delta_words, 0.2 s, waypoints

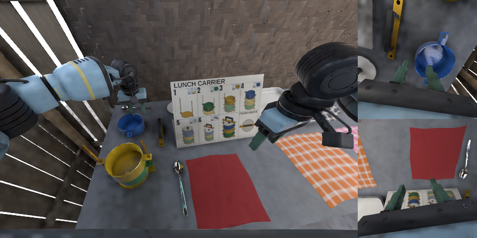R 244 292 192, 0 100 1, -94 0 -34, 61. L -197 397 429, 1 100 0, -98 1 -21, 42. Base. Head 0 46. Camera 1305, 0 72 70, 100 0 0

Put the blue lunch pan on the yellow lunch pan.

L right 6 down 13 away 6 tipaway 0 B500500500
